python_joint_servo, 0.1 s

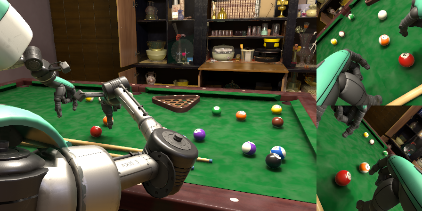R joints 101 16 -66 78 54 -48 15, 738 98 80, 27 23 -93, 66 66 36, 41, tips 15 9 124, 15 86 125, 6 44 74, -10 40 66, -22 39 60. L joints 125 56 -86 99 67 -74 51, 691 240 106, -1 0 -100, -100 -9 1, 42, tips 15 -8 125, 15 -86 126, 6 -44 74, -10 -40 66, -22 -39 60. Torso joints 21. Base. Camera 19 -468 396, 85 43 -29, 45 -89 -2
right.servo_j([1.762, 0.280, -1.145, 1.365, 0.949, -0.836, 0.254])
right.gripper.move(0.041)
right.move_thumb(0.015, 0.009, 0.124)
right.move_index(0.015, 0.086, 0.125)
right.move_middle(0.006, 0.044, 0.074)
right.move_ring(-0.010, 0.040, 0.066)
right.move_little(-0.022, 0.039, 0.060)
left.servo_j([2.182, 0.979, -1.508, 1.729, 1.169, -1.292, 0.888])
left.gripper.move(0.042)
left.move_thumb(0.015, -0.008, 0.125)
left.move_index(0.015, -0.086, 0.126)
left.move_middle(0.006, -0.044, 0.074)
left.move_ring(-0.010, -0.040, 0.066)
left.move_little(-0.022, -0.039, 0.060)
torso.move(0.021)
base.move(0.000, 0.000, 0.000)

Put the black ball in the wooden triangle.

right.servo_j([1.757, 0.416, -1.141, 1.450, 1.008, -0.857, 0.223])
right.gripper.move(0.042)
right.move_thumb(0.015, 0.008, 0.124)
right.move_middle(0.007, 0.044, 0.074)
right.move_little(-0.021, 0.039, 0.060)
left.servo_j([2.178, 0.978, -1.510, 1.728, 1.167, -1.289, 0.889])
left.move_index(0.016, -0.086, 0.126)
left.move_little(-0.021, -0.039, 0.060)
torso.move(0.022)
